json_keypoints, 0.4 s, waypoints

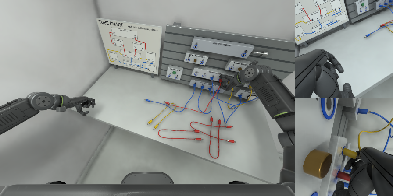R 629 -437 151, 77 47 -42, -20 -45 -87, 16, tips 14 20 91, 14 61 91, 5 36 62, -9 34 55, -18 34 48. L 435 290 122, -15 -34 -93, -92 40 0, 14, tips 14 -21 90, 14 -59 91, 5 -37 62, -8 -34 56, -18 -33 51. Base. Head 0 52. Camera 126 0 613, 62 0 -78, 0 -100 0
{"right": {"points": [535.9, -493.2, 201.3, 632.4, -428.8, 166.0, 625.2, -444.8, 135.1], "thumb": [14.3, 20.4, 90.6], "index": [13.9, 60.9, 90.7], "middle": [5.4, 36.2, 61.5], "ring": [-8.6, 33.8, 55.0], "little": [-18.2, 33.8, 48.0]}, "left": {"points": [453.4, 331.1, 232.9, 419.6, 297.0, 121.6, 451.0, 283.2, 121.5], "thumb": [13.8, -20.8, 90.2], "index": [14.2, -58.7, 91.2], "middle": [5.4, -36.7, 62.2], "ring": [-8.3, -33.8, 55.6], "little": [-18.1, -32.9, 50.7]}, "base": [0.0, 0.0, 0.000], "head": [-0.001, 0.900]}

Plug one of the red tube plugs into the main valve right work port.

{"right": {"points": [524.7, -495.0, 205.3, 620.7, -429.7, 169.9, 613.7, -445.9, 139.0], "thumb": [13.7, 20.6, 91.3], "index": [13.9, 59.9, 91.7], "middle": [4.7, 37.1, 62.3], "ring": [-8.7, 33.8, 54.9], "little": [-18.0, 33.9, 48.1]}, "left": {"points": [454.4, 331.0, 232.5, 420.5, 296.9, 121.2, 452.0, 283.1, 121.2], "thumb": [13.8, -20.7, 90.1], "middle": [5.4, -36.6, 61.9], "ring": [-8.3, -33.7, 55.7], "little": [-17.9, -32.9, 50.5]}, "base": [0.1, -0.1, 0.000], "head": [-0.002, 0.897]}
